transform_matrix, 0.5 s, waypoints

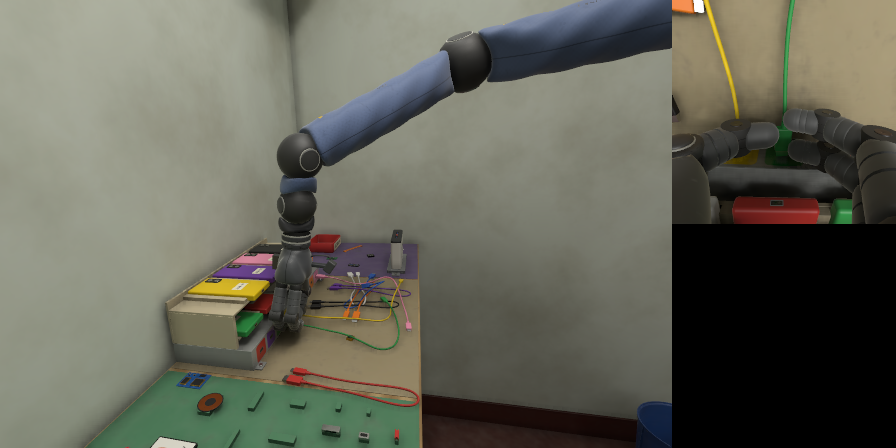R 913 -11 827, 9 6 -99, -28 96 3, 5, tips 0 -16 159, 15 9 161, -15 15 160. Base. Camera 495 499 1200, 49 -84 -23, -87 -49 -5
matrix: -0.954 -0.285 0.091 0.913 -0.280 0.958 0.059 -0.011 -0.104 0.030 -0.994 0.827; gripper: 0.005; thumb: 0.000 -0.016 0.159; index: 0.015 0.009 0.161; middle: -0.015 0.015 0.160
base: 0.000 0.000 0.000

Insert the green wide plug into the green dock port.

matrix: -0.954 -0.284 0.092 0.910 -0.277 0.957 0.080 -0.011 -0.111 0.051 -0.993 0.826; gripper: 0.000; thumb: 0.000 -0.007 0.154; index: 0.015 0.000 0.156; middle: -0.015 0.007 0.157
